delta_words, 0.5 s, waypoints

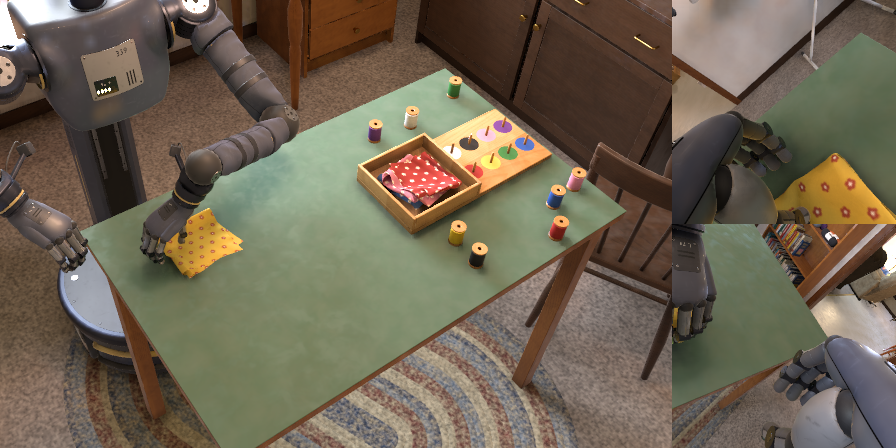R -461 1138 901, 8 100 -3, 94 -9 -32, 29, tips 15 25 124, 21 69 125, 4 69 125, -13 70 121, -27 72 110. L -308 1273 1039, 3 100 1, 84 -3 55, 45, tips 15 -17 125, 21 -77 125, 4 -77 125, -12 -77 122, -27 -80 109. Base. Camera 1310, 3 75 66, 100 -4 0

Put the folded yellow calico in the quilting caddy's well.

R close 1t500500500i500501499m500500500r500500500l500500500 L right 3 down 1 away 1 ccw 1 tipleft 1 open 1t500500500i500500500m500500500r500499500l499500501 B500500500
